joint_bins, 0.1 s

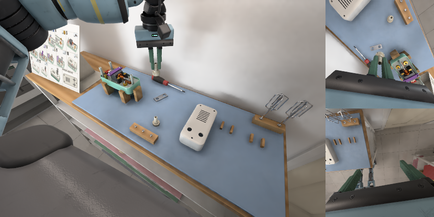R joints 153 62 -91 103 -64 115 -133, 417 -350 298, 0 0 -100, 0 -100 0, 110. L joints 141 38 -101 85 -72 95 -102, 556 234 194, 1 0 -100, -53 85 -1, 12. Torso joints 404. Base. Head 25 48. Camera 186 33 427, 61 28 -74, 42 -91 0

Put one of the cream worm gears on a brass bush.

128 128 128 128 128 128 128 255 129 141 128 133 126 132 125 20 128 128 128 128 128 128
